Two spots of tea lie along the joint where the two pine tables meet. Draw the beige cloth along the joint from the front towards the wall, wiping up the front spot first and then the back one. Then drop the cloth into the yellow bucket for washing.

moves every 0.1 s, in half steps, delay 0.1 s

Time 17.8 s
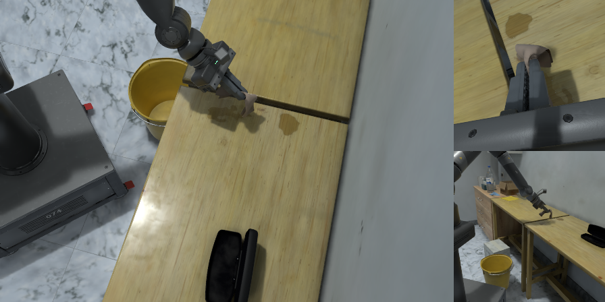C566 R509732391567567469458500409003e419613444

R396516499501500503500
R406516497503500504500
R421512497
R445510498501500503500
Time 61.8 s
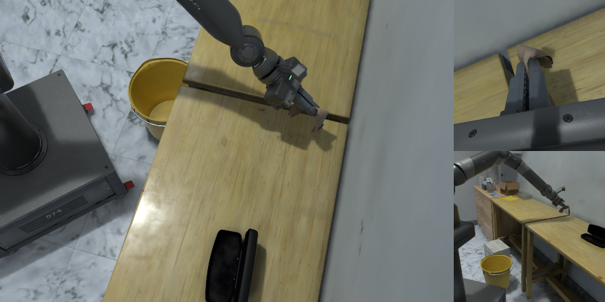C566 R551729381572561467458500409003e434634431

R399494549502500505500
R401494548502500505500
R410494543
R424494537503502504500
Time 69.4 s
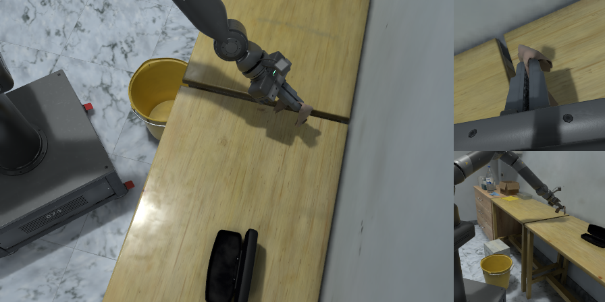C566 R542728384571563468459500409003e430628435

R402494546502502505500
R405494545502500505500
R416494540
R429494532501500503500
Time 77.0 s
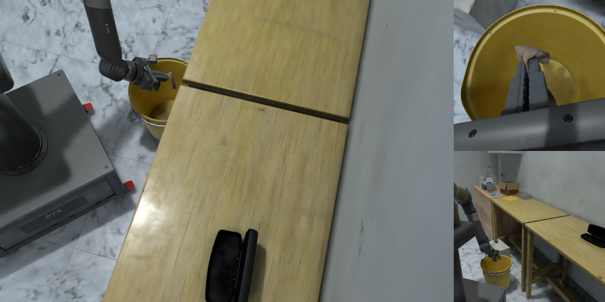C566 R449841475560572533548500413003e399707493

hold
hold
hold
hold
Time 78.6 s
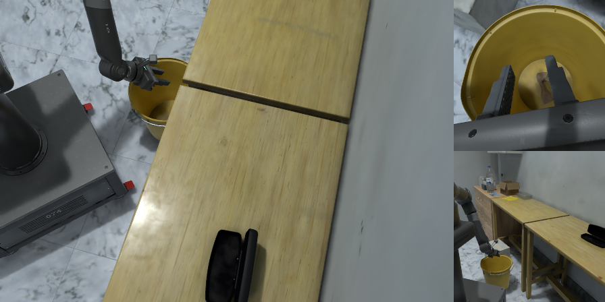C566 R449841475560572533548500413044e399707493

hold
R497496501500500500506
R496486500
R492470498500500500522
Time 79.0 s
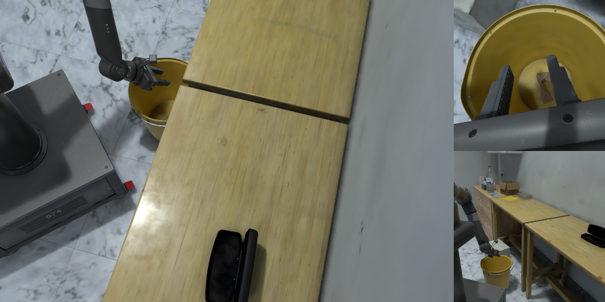C566 R449841475560573533548500413043e399706493

R487450498e502456514
R479430497500500500540e502438519
R476414495500500500539e496424522
R474408494500500500540e491422522
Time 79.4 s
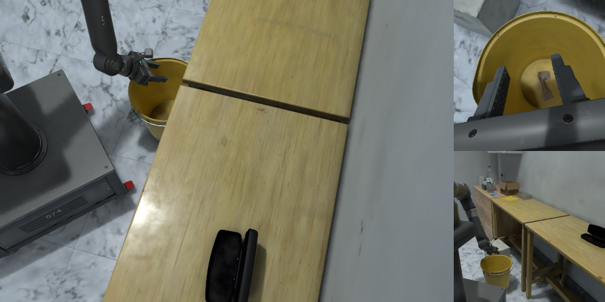C566 R446831475560572533548500413058e399697496

R476416495500500500537e491428518
R480432495500500500534
R488454497
R494474499
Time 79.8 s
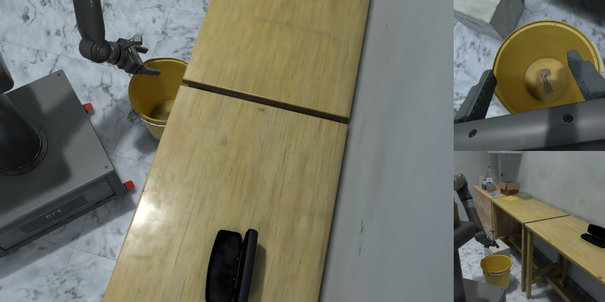C566 R440813473560573533549500413094e397682500

R498490499
hold
hold
hold
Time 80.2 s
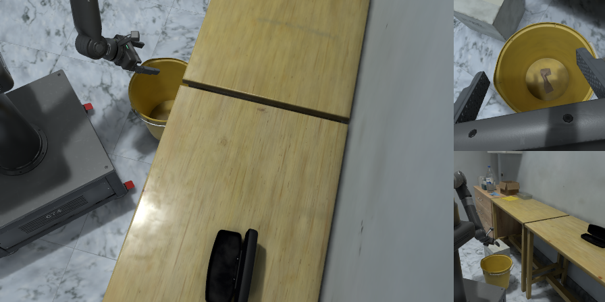C566 R440810473560573533549500413110e396679501

hold
hold
hold
hold
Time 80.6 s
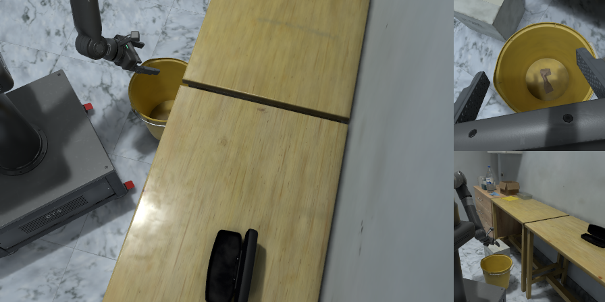C566 R440810473560573533549500413110e396679501

hold
hold
hold
hold
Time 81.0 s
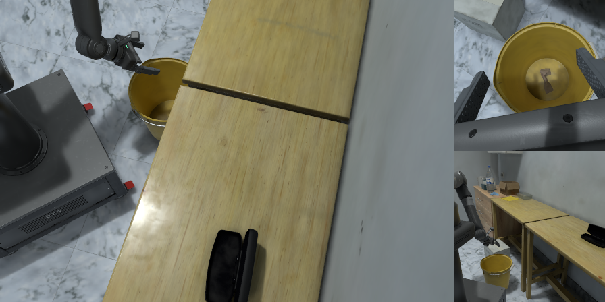C566 R440810473560573533549500413110e396679501

hold
hold
hold
hold
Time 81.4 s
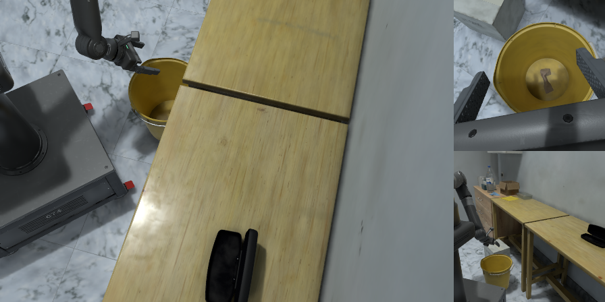C566 R440810473560573533549500413110e396679501

hold
hold
hold
hold
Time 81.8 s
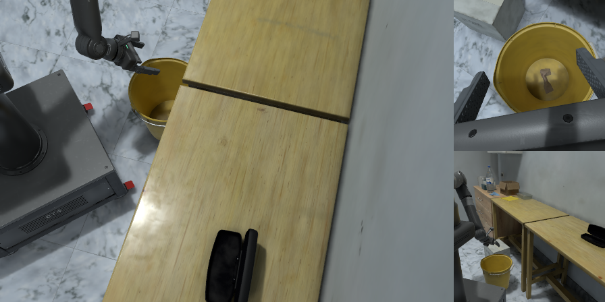C566 R440810473560573533549500413110e396679501

done
